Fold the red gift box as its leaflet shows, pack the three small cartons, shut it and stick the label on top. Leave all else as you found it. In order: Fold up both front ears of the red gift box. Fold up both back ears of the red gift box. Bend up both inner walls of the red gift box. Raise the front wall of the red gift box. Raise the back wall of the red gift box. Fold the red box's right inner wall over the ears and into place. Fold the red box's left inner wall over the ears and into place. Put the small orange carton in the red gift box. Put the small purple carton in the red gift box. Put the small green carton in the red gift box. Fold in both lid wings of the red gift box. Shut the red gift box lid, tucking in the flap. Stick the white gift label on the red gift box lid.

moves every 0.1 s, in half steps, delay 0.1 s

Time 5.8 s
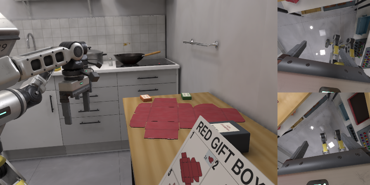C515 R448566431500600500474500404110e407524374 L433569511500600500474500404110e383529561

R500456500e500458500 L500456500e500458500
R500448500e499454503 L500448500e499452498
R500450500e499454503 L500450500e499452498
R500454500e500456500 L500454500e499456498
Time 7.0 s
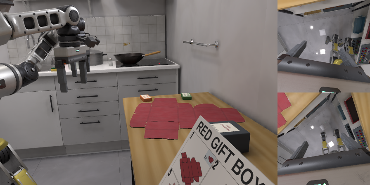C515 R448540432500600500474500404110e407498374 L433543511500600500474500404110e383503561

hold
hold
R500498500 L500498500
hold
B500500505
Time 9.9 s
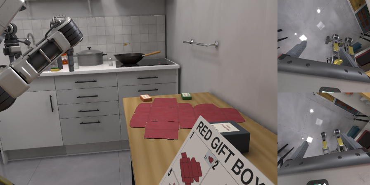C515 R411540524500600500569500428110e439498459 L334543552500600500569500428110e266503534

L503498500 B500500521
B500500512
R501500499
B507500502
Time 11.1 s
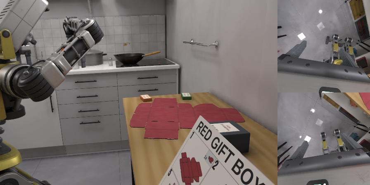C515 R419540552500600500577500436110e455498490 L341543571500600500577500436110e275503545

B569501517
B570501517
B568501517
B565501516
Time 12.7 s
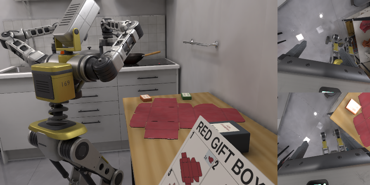C515 R453540615500600500583500445110e495498558 L372543627500600500583500445110e310503594

R502500499 B502500456
L503500500 B502500448
B502500441
B502500435
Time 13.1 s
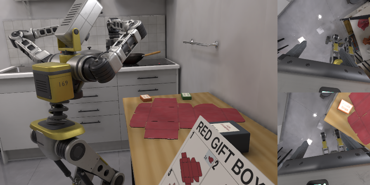C515 R465540610500600500576500435110e499498548 L386543631500600500576500435110e320503607

B502500430
R501500498 B503500425
B503500421
B503500419
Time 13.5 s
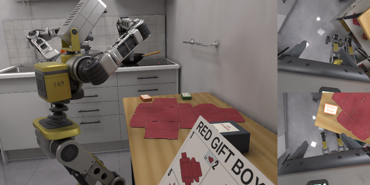C515 R481540597500600500561500421110e503498529 L409543634500600500561500421110e339503624

B502500418
B502500418
B503499419
B503499422
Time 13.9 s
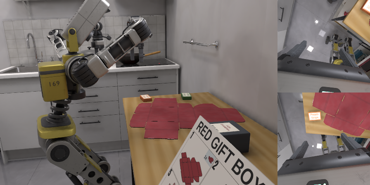C515 R498540578500600500539500408110e501498507 L436543632500600500540500408110e366503639

B502500425
L500500500 B502500430
B502500436
B502500443
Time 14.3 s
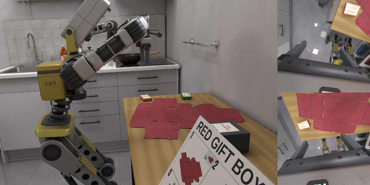C515 R508540558500600500518500402110e496498488 L460543624500600500518500402110e394502646

B502500450
B501500458
R500500502 L498500500 B501500467
B501500476
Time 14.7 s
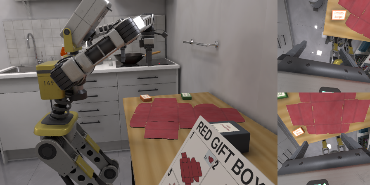C515 R512540543500600500503500400110e490498475 L476543615500600500503500400110e413502648

L498500502 B501500486
R500500502
hold
hold
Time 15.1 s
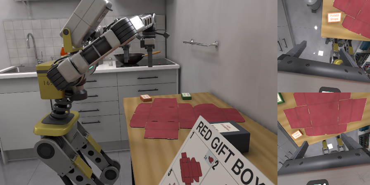C515 R513540538500600500498500400110e487498472 L480543612500600500498500400110e419503648

hold
hold
hold
L500502502498498500500
L502506504496496498500
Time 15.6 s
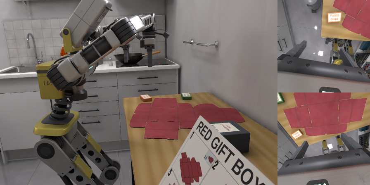C515 R513540538500600500498500400110e487498472 L480543612500600500498500400110e419503648

L504510506492494499500
L507516508488492499500
L509520507486492497500
L510524505484492497500
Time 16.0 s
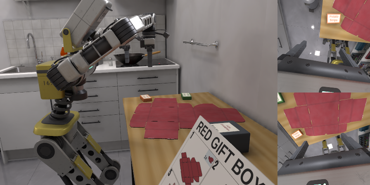C515 R513540538500600500498500400110e487498472 L481546614501600493503493400110e418507650

L514528503482490497500e503550518
L520532499480490497500e509558519
L523536490480494499500e519560519
L527538482480496499500e529564516
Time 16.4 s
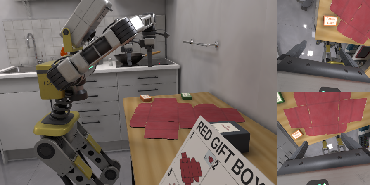C515 R513540538500600500498500400110e487498472 L484552614504598479509479403110e419518654

L530538474480498501500e537564513
L534538465482500501500e549556509
L537538455486504503500e556550504
L538534447488506503500e564546499
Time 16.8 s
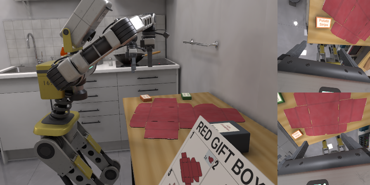C515 R513540538500600500498500400110e487498472 L491560607503594466510465407110e427531657

Re500500502 L538532441492508503500e570536493
L536526437496512502500e576524491
L535522433500514502500e581512484
L531522434506514502500e579500480
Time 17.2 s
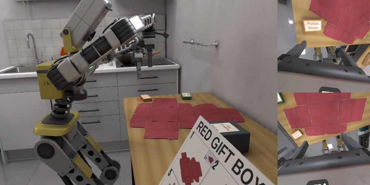C515 R513540538500600500498500400110e487498472 L498566596499592461505461408110e442539655

L528518440510512499500e573490477
Re500498502 L524514446512512499500e566480473
L521512454514512499500e558474472
L517510463518510497500e552470472
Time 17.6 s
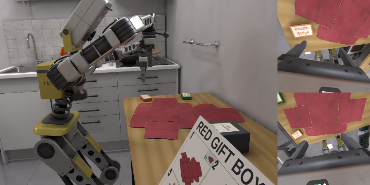C515 R513540538500600500498500400110e487497472 L505570582494595469495468405110e458538650

L516510469520508495500e546462471
L514508475518506495500e536462473
L515504483516506495500e530470476
L513502489516504495500e524470478
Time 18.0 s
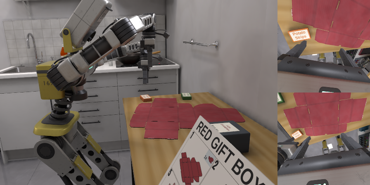C515 R513540538500600500498500400110e487498472 L508572576496598482489482402110e468530644

L510504493514502495500e519472481
L508502495510502497500e511482489
L504500498506502498500e507488491
Le502490496
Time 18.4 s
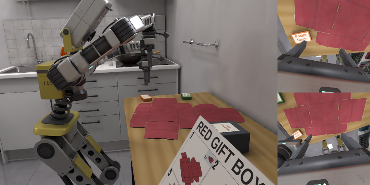C515 R513540538500600500498500400110e487497472 L510573574499600491486491401110e472525640

L500500500
hold
hold
R490536473502502500495 L500518500500500500494
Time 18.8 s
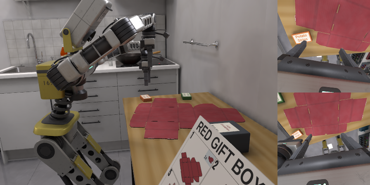C515 R513540538500600500498500400110e487497472 L510573574499600492486492401110e472523640

R482574447504504500489 L500534500500500500488
R479590431504506500500 L502540498
R477588435504506500495 L500538498500500500493
R477588435504506500500 L500540500
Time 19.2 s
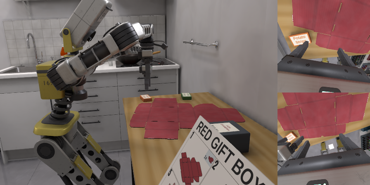C515 R510555527501600502494502400094e489502459 L511579574499600492486492401091e473526640

R477588435502506502495 L500540500500500500494
R477588435502506502500e489534431 L500538498
R477588435504506500494 L500538500500500500496
R477588435504506500500 L500540500
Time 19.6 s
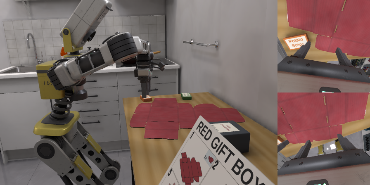C515 R505574514501600505490505401083e488510443 L511588574499600492486492401081e473529640

R479588437502506500497 L500540500
R482592447502504500500 L500540500
R485594459502502500500e490544467 L500540498
R492582478e499534484 L500548498
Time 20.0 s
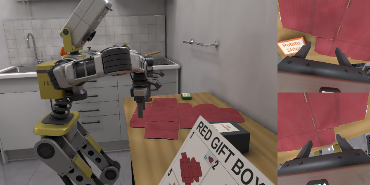C515 R501594501501600508486508401080e484520430 L511596574499600492486492401081e474533640

R498562494 L500550498
R500534502 L500534498
hold
R502510502
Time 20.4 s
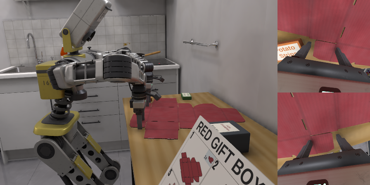C515 R500603500502600507487507401080e485526429 L510603574500600493486493401081e475536639

hold
hold
R505506510 L501506490
R507502518 L501502482
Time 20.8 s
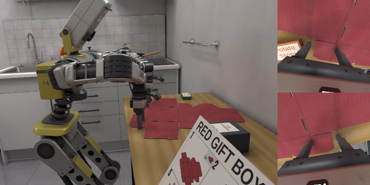C515 R500603500501600506487506401080e485526430 L510603574499600494486494401081e476536639

R508500522 L501502480
R505500516 L501500484496500500500
R505494510 L499496490
R502488506 L500488494
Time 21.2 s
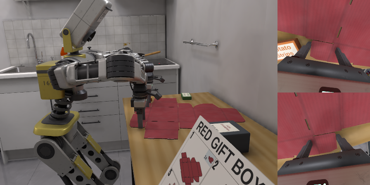C515 R501603502501600506486506401081e486526432 L511603571499600494486494401081e477536637

R503474508504500500500 L500474494496500500497
R501464510 L499464490e502480496
R503458516 L497460484
R503460520 L497464480
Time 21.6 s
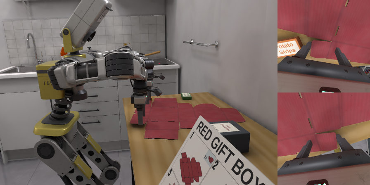C515 R501598503501600507486507401081e486524431 L511598570499600493487493401080e477534637

R503492508 L498492494
R499524490 L501524510
R499530482 L501532518
R497520482 L503522518
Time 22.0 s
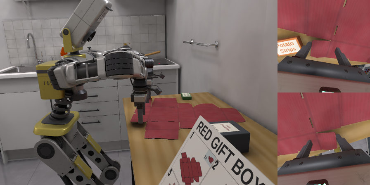C515 R501599503501600507486507401080e486523431 L510598571499600492486492401079e477533637

R497518490 L501520512500500500500
R500522498 L500522504
R503516508 L500516494
R503506512e509496513 L499506488
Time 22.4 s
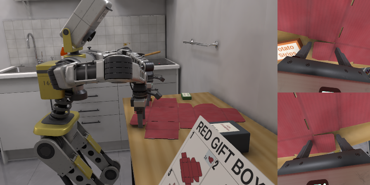C515 R501603501501600508486508401080e485526429 L511603572499600492486492401079e476535638

R503500510 L497500490
hold
hold
hold
R502484504 L500484494
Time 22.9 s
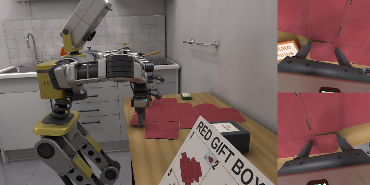C515 R501603502501600508486508401080e486526431 L510603571499600492486492401079e477535637

R503468510 L499468488
R503458518506500500500 L499458480494500500500
R504454526510500497490 L496454472490500501491
R507452536516500497500 L495452464484500501500
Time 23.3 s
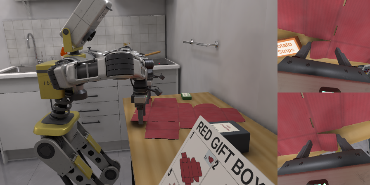C515 R501598504501600509486509401081e486523431 L510598569499600491487491401080e477533637

R507456546522500496486 L493458454478500504481
R507468548526500498500 L495470452474500504500
R508476550526500496486 L494476450474500504486e500498500
R506492550528500496500e502514500 L492492450472500504500
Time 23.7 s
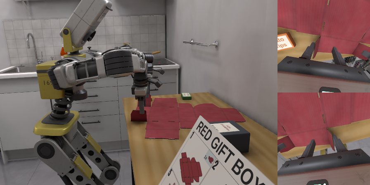C515 R503589512503597522487523404059e485522431 L509589561497597478487478403058e477532637

R505508548528500496487e502520494 L495508452472500504487
R507528542528500496500 L495526458472500504500
R505538536526500496490 L495538464472500502491
R504542524520500499500 L496542476480500501500
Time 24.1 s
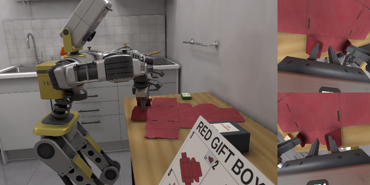C515 R504589521506592539487539409032e486527430 L508589552495592461488461409031e477535637

R501540514510500499494 L497540486490500501494
R500536504 L500536494
R500528500 L500528500
R500516498 L500516502
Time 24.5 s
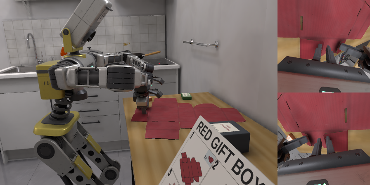C515 R504598526507587549488550414016e486534430 L507598547494587450488450414016e477541637

R500502500500500500512 L500502502502500500512
R500478502496500500500 L500476500504500502500
R500454498490500503519 L500448498508500499528
R500424498484500501500 L502426502516500497500
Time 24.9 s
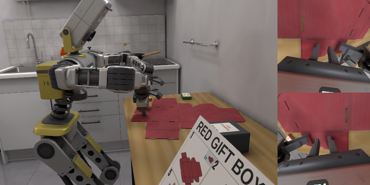C515 R505598526507587549488549414028e487534430 L507598547493587451489451414028e477541637

R501418486476500504519e504430526 L505420512526500496519e517442481
R515430461470500504500 L524428532530500496500e515442481
R533448435470500504512 L548448553528500498512e509456485
R553476426474500504500 L570476557526500498500
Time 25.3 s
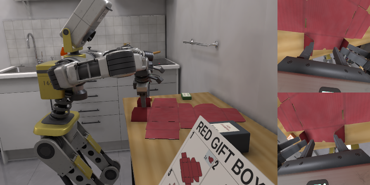C515 R506582522505594534487534407064e487521434 L509582550496594466487466407064e480530634

R569498429478500504504 L586500550522502498503
R578518436482500503500 L593518537518502497500
R582528448486500501500 L594528529514500497500
R585534454490500501500 L594534523510500497500
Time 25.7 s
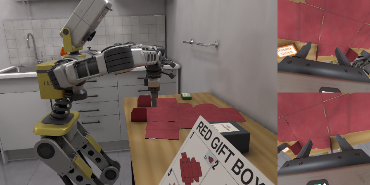C515 R519580507502598518486518403080e486520433 L527580561497598482486481403080e485528628

R585536458492500501500 L593536517508500497500
R585538460492500501500 L593538515508500497500
R583538462492500499500 L591542513508500497500
R572550467494500498500 L579554512508500497500
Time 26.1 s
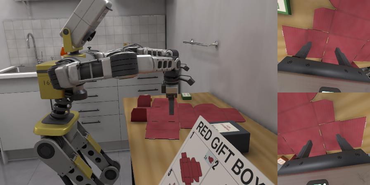C515 R538588498501599512486512402080e490525438 L546587565498599488486488402080e492531618

R556562476494500498500 L561564510
R531562488 L534564504
R510552499e507518514 L514556499
R500530502 L502532498e502508496
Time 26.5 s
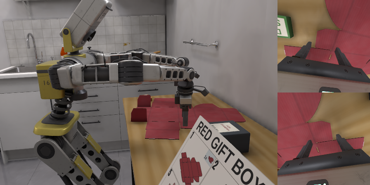C515 R550600493501600508487508401080e494532444 L559599567498600492486492401080e497538606

R500510502 Le502496498
L500504498
L500504498500500500500
R500504502
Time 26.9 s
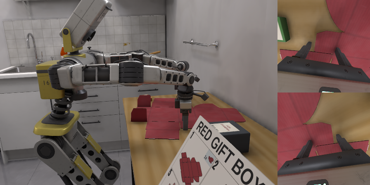C515 R550603493502600507487507401080e494533445 L560603567499600492486492401080e498538606

R503504508 L497504488500498500500
R505502516 L497504480
R505502518502498500500 L497504480
R503502514 L499502486
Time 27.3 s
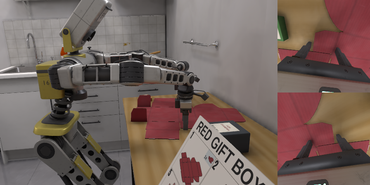C515 R550603494501600507486507401081e494533446 L559603565499600493487493401080e498538605

R503496508 L499496490
R502488506 L500488494
R500476506 L499476492
R501464510 L497466490
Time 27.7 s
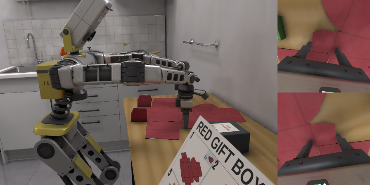C515 R551603495501600507487507401081e495533447 L559602564499600493487493401080e498538604

R501458516 L497460482
R501462520 L499462480
R500492506 L499492492
R497526490 L501524510
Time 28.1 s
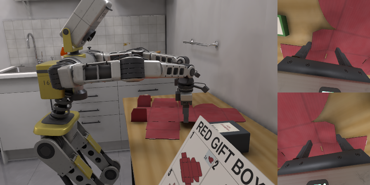C515 R551595497501600507487507401081e495529448 L559595562499600493487493401080e498534604

R497534482 L501534520
R497522482 L503524518
R499518488 L501518512
R500522496 L500522502
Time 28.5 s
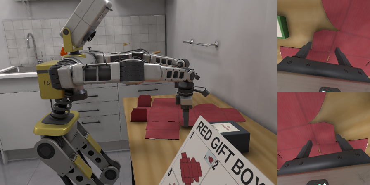C515 R550600494501600507487508401080e494532446 L559600565499600492487492401080e498537605

R500516506 L500516494
R501506512 L499506488
R501500510 L499500490
L500500496
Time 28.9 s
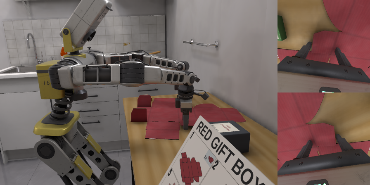C515 R550603495501600508487508401080e495533446 L559603565499600493487492401080e498539605

hold
hold
R500484504500500494500 L500484494500500494500
R503468510499500488500 L497468488497500488500
R501456518503500486500 L495454480493500486500
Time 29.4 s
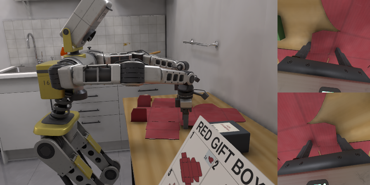C515 R550602496503600507487508401081e494533446 L559602564501600493487493401080e498538605

R502454526509500487490 L496452474487500489491
R504452534515498487500 L496454466483502491500
R505456546519496487486 L493458456477504494485
R505468548523496490500 L493468452476504498500
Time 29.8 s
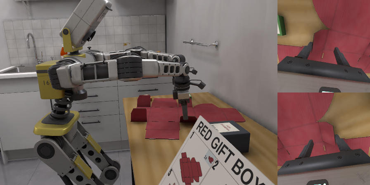C515 R551592500513598513489514402071e493528443 L558592559510598485486486402071e496534611

R506478550526496496486 L495478452474502502486
R506494550526496498500 L494494450474504504500
R505508548528496496487 L495508452472504504487
R505526542528496496500 L495526456472504502500
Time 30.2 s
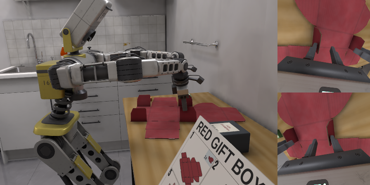C515 R552587509517595528492530405045e493530443 L557587550509595469484471406044e495535611

R504538534526498496490 L495538464474504502491
R504544526518498497500 L496544476482502503500
R503542514510498499494 L499542488490500503494
R502536504 L500536496496500500500
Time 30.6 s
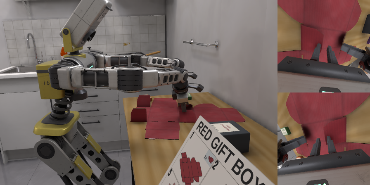C515 R553594518519587546495548412022e493538442 L556594541506587450482452414022e495543611

R502528500 L500528500
R500516498 L500516502
R500502500500500500512 L502502502502500500512
R500478500496502500500e502476502 L500478500504500500500
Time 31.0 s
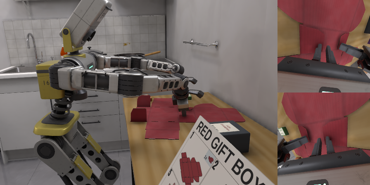C515 R553599519518586548496550413015e493542442 L556599540506586449482450415016e495547611

R500454496488502503519 L502454504510498499521e506458498
R500424500482502501500 L500424502518498499500e505442492
R493418488476502504520 L497416512524496498519e505434488
R473428464473504508500 L483428539528496500500
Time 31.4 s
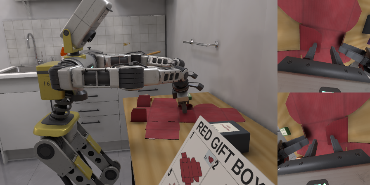C515 R553590519518589542494543410044e494534444 L556590540507589455483456412045e496540610

R450450443473504512513 L465450567530498504513
R431476435475502518500 L450476582529498510500
R419502434479500522500 L440502585525498516503
R428520425483500519500e472490448 L450520590521500515500
